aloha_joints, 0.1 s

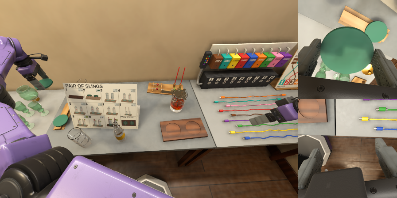R joints 141 71 45 108 -48 -89 22, 504 -337 1118, 21 15 -97, 57 -82 0, 94. L joints 131 75 36 37 72 109 -128, 381 770 1078, 0 0 -100, -77 -63 0, 88. Torso joints 825. Base. Head 20 51. Camera 122 26 1536, 59 21 -78, 34 -94 0
[2.283, 1.315, 0.634, 0.651, 1.255, 1.895, -2.237, 0.93, 2.461, 1.247, 0.783, 1.888, -0.835, -1.547, 0.376, 1.00, 0.825, 0.000, 0.000, 0.000, 0.348, 0.889]

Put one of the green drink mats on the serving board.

[2.540, 1.377, 0.621, 0.892, 0.992, 2.066, -2.264, 0.83, 2.462, 1.248, 0.783, 1.889, -0.835, -1.548, 0.377, 1.00, 0.825, 0.000, 0.000, 0.000, 0.346, 0.889]
